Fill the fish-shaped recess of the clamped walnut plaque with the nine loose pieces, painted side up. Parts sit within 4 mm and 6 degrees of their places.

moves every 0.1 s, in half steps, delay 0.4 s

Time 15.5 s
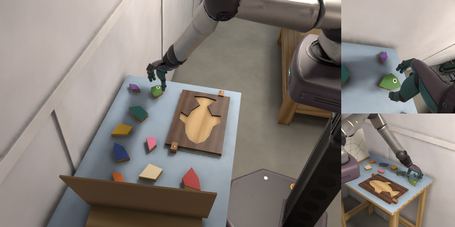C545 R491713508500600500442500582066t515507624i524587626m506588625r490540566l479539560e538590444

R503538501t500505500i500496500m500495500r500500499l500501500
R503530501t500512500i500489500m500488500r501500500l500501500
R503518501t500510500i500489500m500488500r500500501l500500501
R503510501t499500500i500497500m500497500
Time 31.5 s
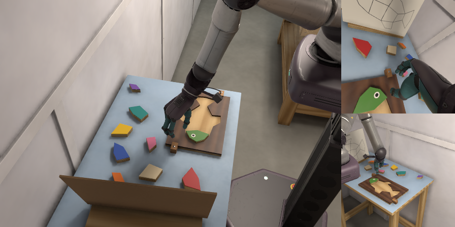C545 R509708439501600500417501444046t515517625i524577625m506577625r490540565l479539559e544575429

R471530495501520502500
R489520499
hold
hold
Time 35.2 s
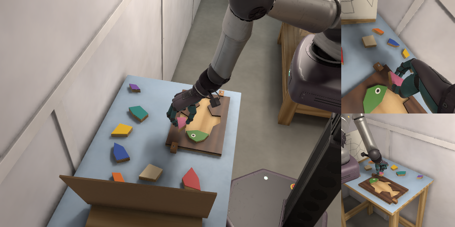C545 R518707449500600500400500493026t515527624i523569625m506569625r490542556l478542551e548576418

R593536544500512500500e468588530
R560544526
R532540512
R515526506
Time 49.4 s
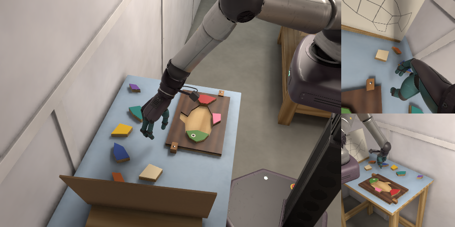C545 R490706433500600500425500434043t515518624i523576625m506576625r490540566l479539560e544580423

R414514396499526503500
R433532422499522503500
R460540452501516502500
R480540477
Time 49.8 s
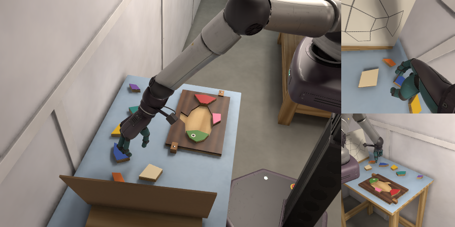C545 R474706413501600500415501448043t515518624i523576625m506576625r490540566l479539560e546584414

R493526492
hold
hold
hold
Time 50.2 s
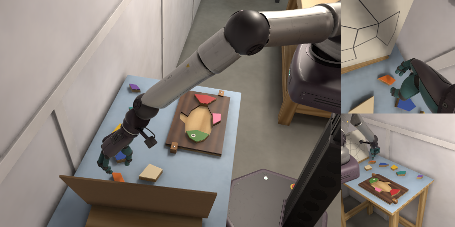C545 R462710399501600500409501460043t515518624i523576625m506576625r490540566l479539560e547594409

hold
hold
hold
hold
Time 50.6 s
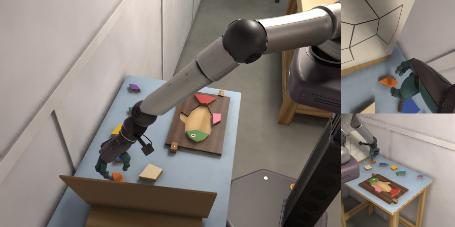C545 R460713398500600500408500461043t515518624i523576625m506576625r490540566l479539560e546598409

R505496502
hold
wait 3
R504514501
R505526502
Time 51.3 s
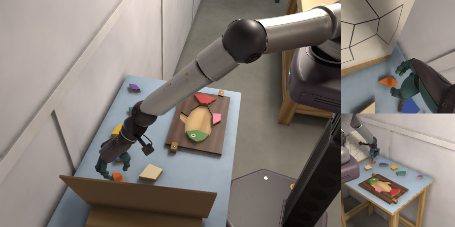C545 R461713398500600500408500461043t515518624i523576625m506576625r490540566l479539560e546598409

R505538502t500505500i500498500m500497499r500500499l500500499
R503536501i500496500m500495500r499500500l501500500
R504528501t500512500i500488500m500488500l501500500
R503518501t500511500i500488500m500489500
Rt500504500i500495500m500496500
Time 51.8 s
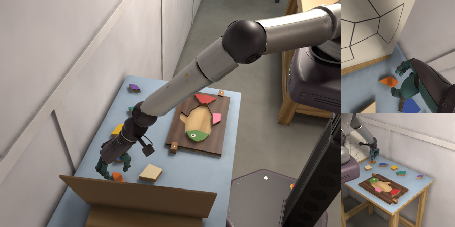C545 R461715398500600500408500461043t515518624i523576625m506576625r490540566l479539560e546599409

Rt500504499i500499499m500499499r500500499l500500499
Rt501512496i499497498m500497497r501500497l500500497
Rt502516495i499494498m500493497
Ri499493498r500500497
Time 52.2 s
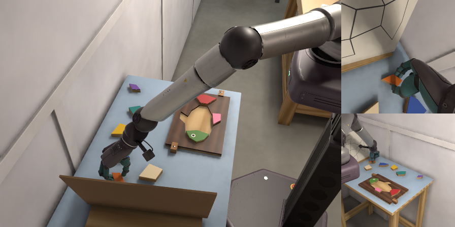C545 R461720398500600500408500461025t515527625i523567626m506567626r490540566l479539560e545603410

Ri499492498m500492498r500500497l501501498
Rt501514496l501501498
Rr500500497l501501498
R503496501r500500497l500500498
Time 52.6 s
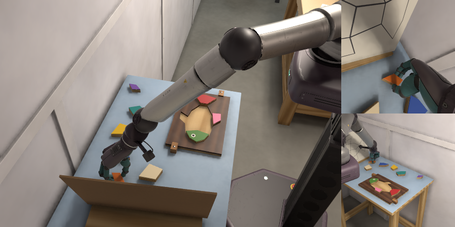C545 R461721398500600500408500461024t515528624i523567625m506567624r490540564l479539557e545604410

R503486501
R505472502t501515496r500501497l500500498
R508444504498502501500
R515424514
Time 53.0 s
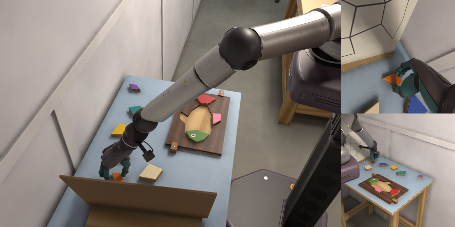C545 R461721398500600500408500461023t515528624i523567625m506566625r490540561l479540555e545604410

R541420541500504500500r499501499l500501499
R572436575500506500500e520406497
R600460601500508500500e525424487
R614480615500508500500r500502499l500501499e526448478
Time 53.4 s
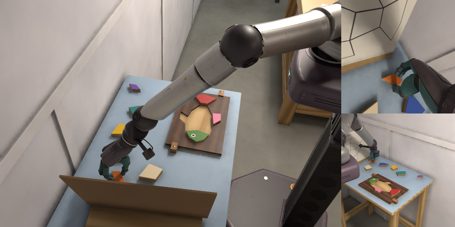C545 R461717398500600500408500461023t515528624i523567625m506566625r490541557l479540552e545601410

R617490620500508500500e521464482
R617494625500508500500e513480489
R617498627500508500500e507488496
R617498627502508499500e499496504
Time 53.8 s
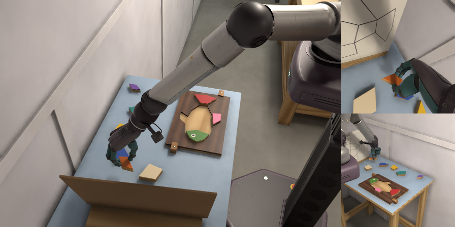C545 R469707407500600500407500464023t515528624i523567625m506566625r490542557l478541552e548587409

R619498626502508499500e492502513
R619498624500508500500e484506522
R619498626500508500500e476514534
R619498624500508500500e471520544
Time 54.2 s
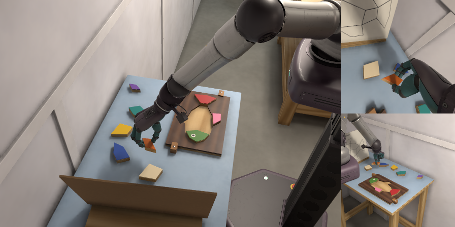C545 R487706426500600499405500468023t515528624i523567625m506566625r490543556l478542551e551582406

R619498624500508500500e466528554
R621500624499508498500e461536566
R621500624499508498500e458542576
R617502620499508498500e458548586
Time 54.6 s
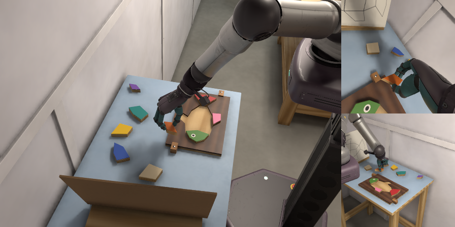C545 R506706445500600500404500472023t515528624i523567625m506566625r490543556l478542551e549583409

R604514606500508500500e461556590
R584526585e468562579
R555534555
R531534529500502500500
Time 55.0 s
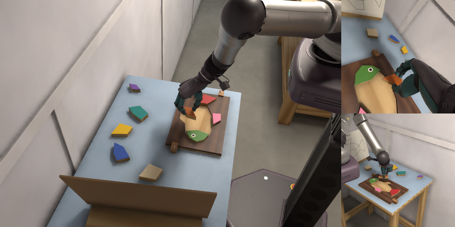C545 R524706465500600500403500476023t515528624i523567625m506566625r490543556l478542551e544588419

R514526510
hold
hold
hold
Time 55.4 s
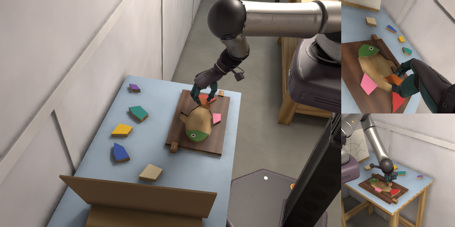C545 R538709479500600500402500480023t515528624i523567625m506566625r490543556l478542551e538597431

hold
hold
hold
hold
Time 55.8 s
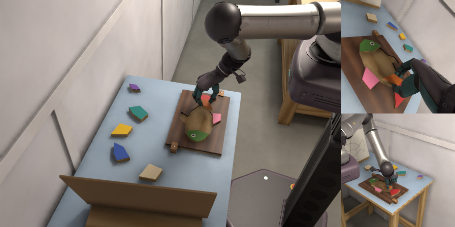C545 R539712480500600500402500480023t515528624i523567625m506566625r490543556l478542551e537600434

R501500502500498500500
R501502502
R501504502
R503508501
R503510501
R503514501
R503514501
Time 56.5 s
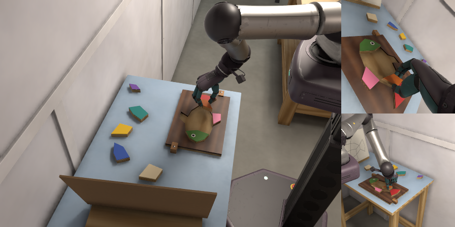C545 R539713481500600500402500479023t515528624i523567625m506566625r490543556l478542551e537601434

R503514501
R503514501
R503514501
R503514501
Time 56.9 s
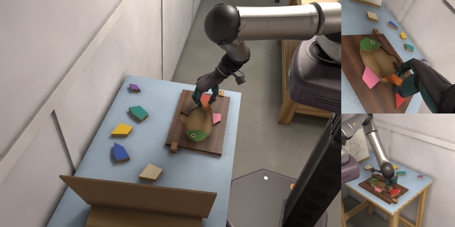C545 R539714481500600500402500479023t515528624i523567625m506566625r490543556l478542551e537602434

R505512502
hold
hold
hold
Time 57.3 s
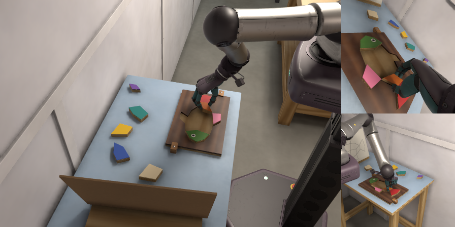C545 R539717481500600500402500479023t515528624i523567625m506566625r490543556l478542551e537604435

Rt501514496i500493499
R503498501t500507498i500497499m500497499
Rt500499500i500501500m500501500
R503496501t500498500i499502500m500502500
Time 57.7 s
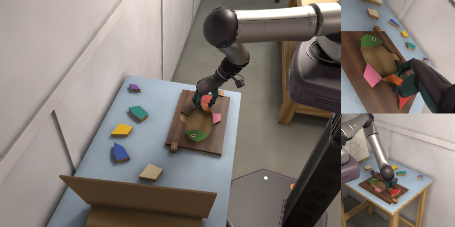C545 R540718481500600500402500479023t515528624i523567625m506566625r490543556l478542551e537605436

R503494501t500497500i500503500m500503500
R503488501
R501478502e502486493
R495456504500498500500t500494500i500505500m500506500r500498504l500498504e504466486
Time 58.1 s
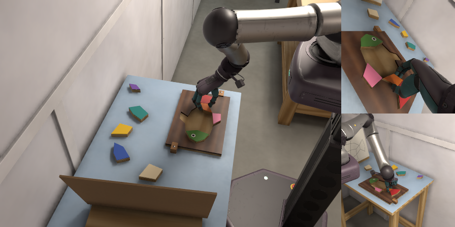C545 R540718481500600500402500479026t515527624i524568625m507567625r490543556l478542551e537605436

R482438508501496502500t500494500r500499503l500499503e506454481
R446440523503492501500r500498507l501498506
R410454539505492502500t500497500r500500504l500500503
R380472552505490502500i500501500r500500504l500500503e501478515
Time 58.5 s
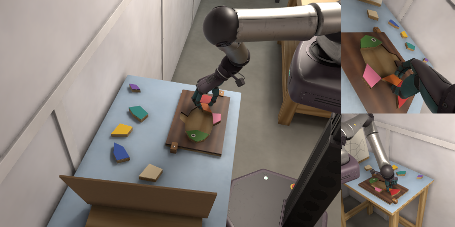C545 R540716481500600500402500479031t515525624i524570625m507570625r490543556l478542551e537604435

R368486558505488502500r500500502l500500502e496494520
R361492558505488502500r500500502e495508527
R361496558507488502500e493514536
R361496558508488504500r500499501l501500501e493520541
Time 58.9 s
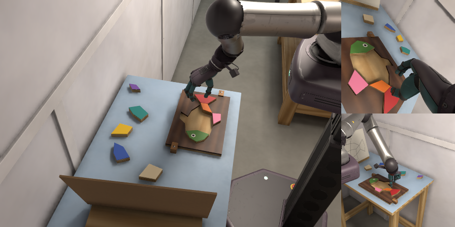C545 R530708485499600502403500476042t515519624i523575625m507575625r490541562l478540557e538597433

R362496560508488504500r500499501e492530545
R362498560508488504500l500499501e492540551
R359498559508488504500r500500501l500499501e494542561
R359498559508488504500r500500501e496552567
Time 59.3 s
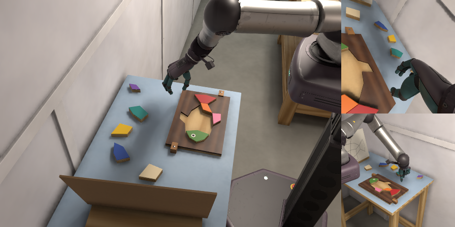C545 R509707494499600504405500469042t515518624i523575625m507575625r490541564l478540558e537597437

R363502557506488504500
R384514550506490504500
R411528541
R444536528503496503500
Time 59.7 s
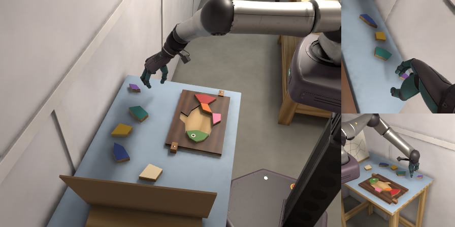C545 R486707503497600508407500463042t515518624i523575625m507575625r490540566l478539560e536602445

R472534516
R490524508
hold
hold
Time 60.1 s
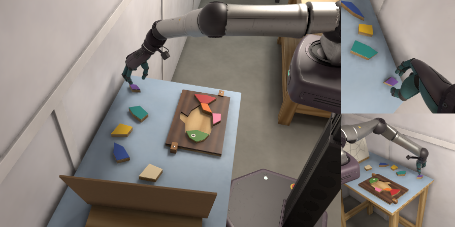C545 R468709511496599510409500458042t515518624i523575625m507575625r490540566l479539560e536611457

hold
hold
R503512501
R503526503500498500500
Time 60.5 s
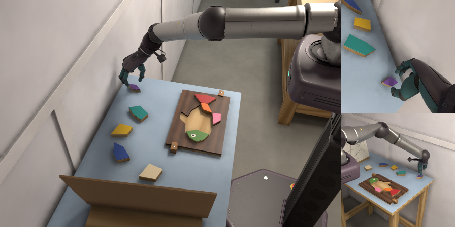C545 R465713513495599511409500458042t515518624i523575625m507575625r490540566l479539560e537616461

R503536503t500504500i500498500m500498500r500500499l500500499
R503536503i500496500m500495500r499500500l501500500
R501526504t500511500i500489500m500488500r499500500
R503518503t500510500i500489500m500488500r500500501
Rt500510500i500490500m500495500
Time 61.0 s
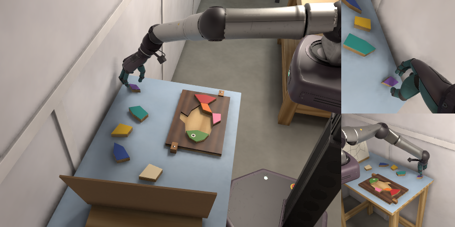C545 R465715513495599511409500457042t515518624i523575625m507575625r490540566l479539560e537618462

Rt500499500i500501500
Rt501506498i499499499m499497498r500500499l500500499
Rt502512496i499495498m499494497r500500497l500500497
Rt502516495i499492498m499492497
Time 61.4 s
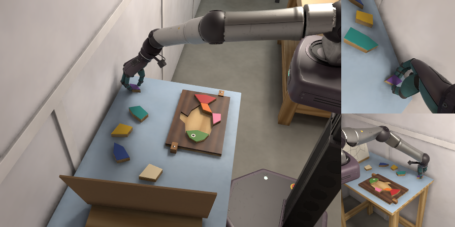C545 R465720513495599511410500457025t515526624i524567625m507566626r490540566l479539560e538622465

Rt502515496r500500497l501500497
Rt501515496i499492498r500500497l501501497
hold
R502498499r500500497l500500498
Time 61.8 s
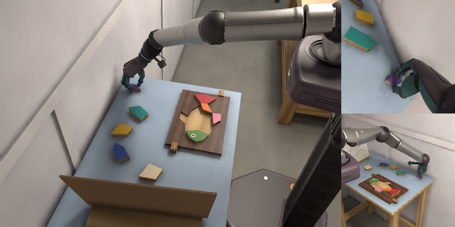C545 R465721513495599511410500457024t515527624i523566625m506565625r490540565l479539559e538622465

R502490499r500500497l500500498
R502480499500498500500
R502458499500486500500r500501497l500501498
R508438497500468500500
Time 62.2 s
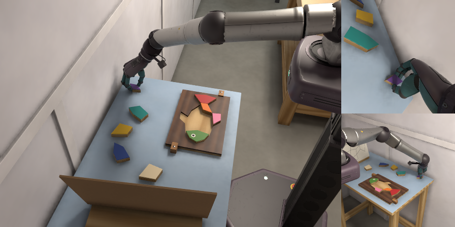C545 R465721513495599511410500457023t515528624i523566625m506565625r490540561l479540555e538622465

R525430481500444500500
R550434462500422500500
R573452441500404500500r499501499l500501499
R587472428500392500500
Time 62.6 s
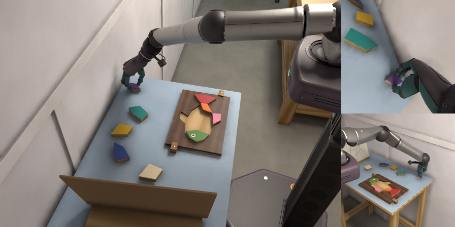C545 R465718513495599511410500455023t515528624i523566625m506565625r490540558l479540553e538621464

R594486421500386500500
R597494420497384499500r500502499e498516465
R597496418497382499500e497518454
R599500418497382497500e498524439
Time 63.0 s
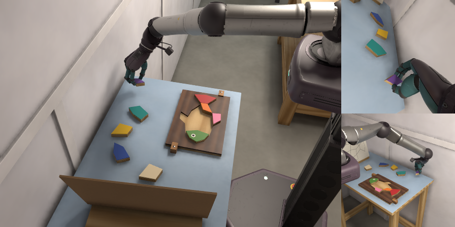C545 R471709509491599509432500427023t515528624i523566625m506565625r490541557l478541552e537615464

R598500416499382498500e496520425
R599500418499382498500e501520404
R598498416499382498500
R596500416499382496500e512510380
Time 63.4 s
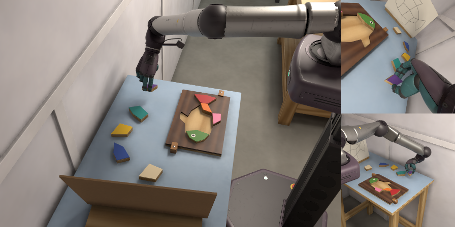C545 R485707496487599503487501401023t515528624i523566625m506565625r490543556l478541551e537615459

R597502418499384496500e521498370
R592508422499388496500
R577522435499402496500
R556538453501420497500
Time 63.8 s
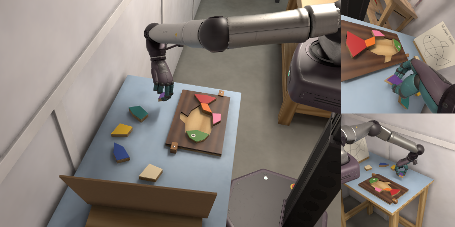C545 R499707483488599495548501412023t515528624i523566625m506565625r490543556l478541551e536617445

R533542474501446497500
R517538488501466497500
R509524497
hold
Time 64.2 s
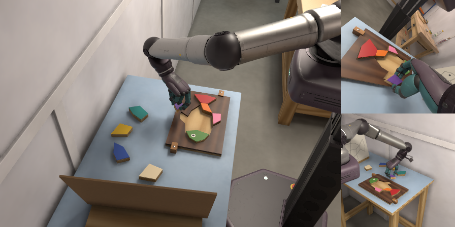C545 R513708470493599489589501455023t515528624i523566625m506565625r490543556l478541551e540617425

R504504501
hold
hold
hold
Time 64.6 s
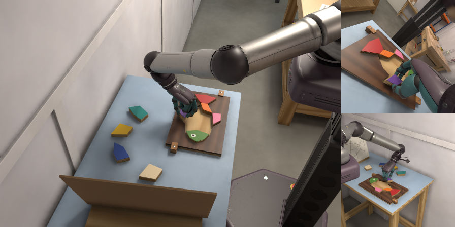C545 R517714466498599488597500478023t515528624i523566625m506565625r490543556l478541551e543622418

Rt500515496i499492498m500493498
R503500501499498503500
R503502501
R503504501
R503508501500498500500
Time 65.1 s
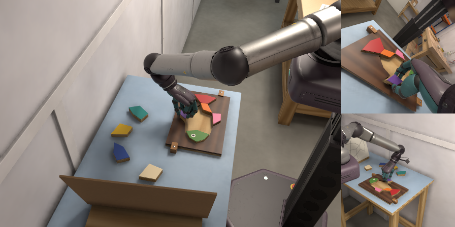C545 R517715466498599488598499479023t515528624i523566625m506565625r490543556l478541551e543622418

R503510501
R503512501
R501512504500502500500
R501510504
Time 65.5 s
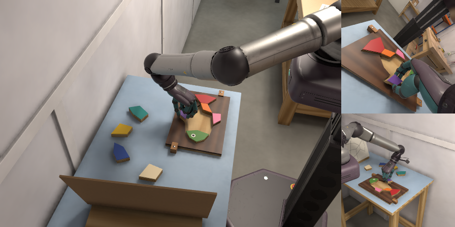C545 R517715466497599488598500479023t514528624i523566625m506565625r490543556l478541551e543622418

R501508504
R501504502
hold
hold
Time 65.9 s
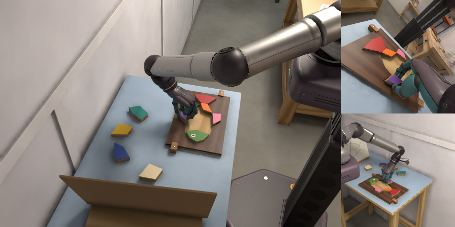C545 R518717467498599488598500480023t514528624i523566625m506565625r490543556l478541551e543624418

Rt501511497i499493498m500494498
R501498502t500504499i500498499m500498499
R503496501t500499500i500501500m500501500
R503494501t500497500i500503500m500503500
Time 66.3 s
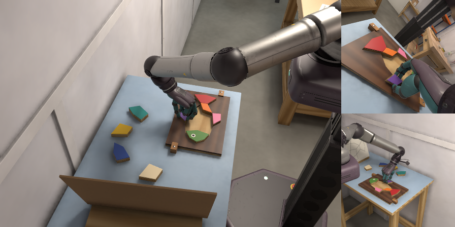C545 R517718467498599488598500479023t514528624i523566625m506565625r490543556l478541551e543624419

R503488501t500496500i500503500m500504500
R502478499500502500500t500499500i500501500m500501500
R499454492500514500500t500493500i500507500m500508500r500498502l500499501
R493436479499530498500t500481501i500518500m500519500r500499504l500499503
